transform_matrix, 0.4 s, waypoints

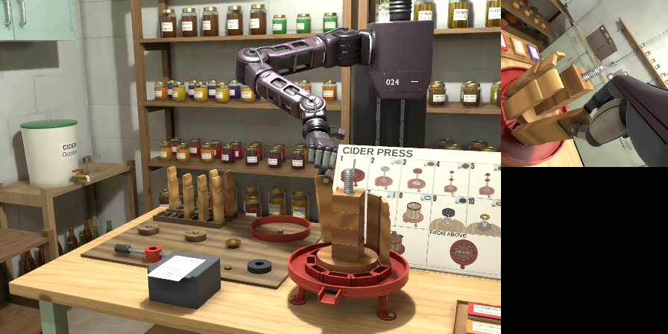R 544 -255 231, 35 -12 -93, 91 28 30, 2, tips 13 29 104, 13 48 105, 6 38 53, -9 36 47, -18 35 43. Base. Camera 1730 -333 526, -97 -7 -22, -7 100 -2
matrix: -0.225 0.911 0.345 0.544 0.953 0.279 -0.118 -0.255 -0.204 0.302 -0.931 0.231; gripper: 0.002; thumb: 0.013 0.029 0.104; index: 0.013 0.048 0.105; middle: 0.006 0.038 0.053; ring: -0.009 0.036 0.047; little: -0.018 0.035 0.043
base: 0.000 0.000 0.000

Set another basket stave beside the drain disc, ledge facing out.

matrix: -0.236 0.898 0.372 0.555 0.952 0.289 -0.095 -0.253 -0.193 0.332 -0.923 0.226; gripper: 0.000; thumb: 0.014 0.038 0.101; index: 0.015 0.037 0.101
